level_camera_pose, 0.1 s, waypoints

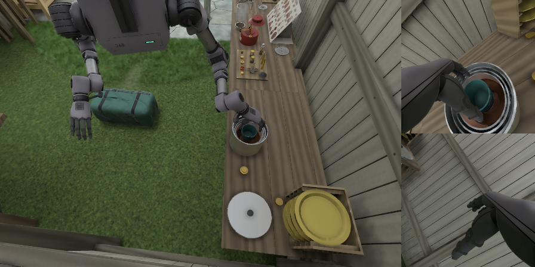R -538 773 474, -11 83 -55, 39 -47 -79, 96, tips 15 -12 123, 26 106 124, 5 106 125, -16 106 122, -40 102 103. L 251 884 556, 2 100 -1, -100 2 10, 90, tips 15 6 125, 25 -99 125, 5 -100 125, -11 -40 66, -27 -37 59. Base. Camera 1867, -1 86 51, 100 2 0
R366693369489583445539453421096t500500500i500500500m500500500r500500500l500500500 L563721389502600499400502510090t500500500i500500500m500500500r500500500l500500500 B500500500

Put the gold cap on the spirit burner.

R366693369488583446539454420096 L563717389501600499400502510091i500499500m500499500r500500499
